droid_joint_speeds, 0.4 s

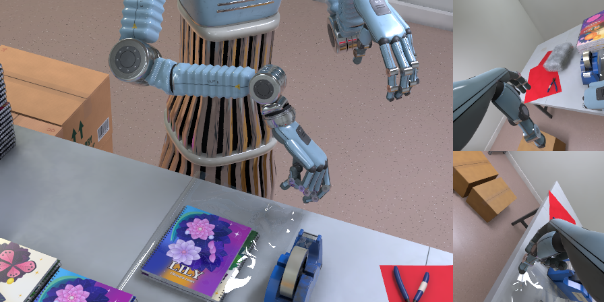R joints 30 29 -40 100 24 -69 2, 505 -60 47, -3 -38 -93, 72 63 -28, 14, tips 17 62 127, 16 115 128, 7 70 82, -9 63 71, -21 60 63. L joints 33 8 -12 134 -1 -115 21, 485 98 293, 0 0 -100, -100 0 0, 108, tips 16 -23 126, 25 -155 127, 7 -155 127, -11 -156 122, -28 -156 103. Torso joints 458. Camera 1437 -718 1089, -68 35 -64, 42 91 6

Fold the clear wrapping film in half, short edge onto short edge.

[-0.09, 0.06, 0.07, 0.32, -0.06, -0.03, 0.09, 0.89, 0.000, 0.000, 0.000, 0.000, 0.000, 0.000, 0.000, 0.000, 0.000, 0.000, 0.000, 0.000, 0.000, 0.000, 0.000, 0.00, 0.00, 0.00, 0.00, 0.00, 0.00, 0.00, 0.00, 0.000, 0.000, 0.000, 0.000, 0.000, 0.000, 0.000, 0.000, 0.000, 0.000, 0.000, 0.000, 0.000, 0.000, 0.000, 0.000]
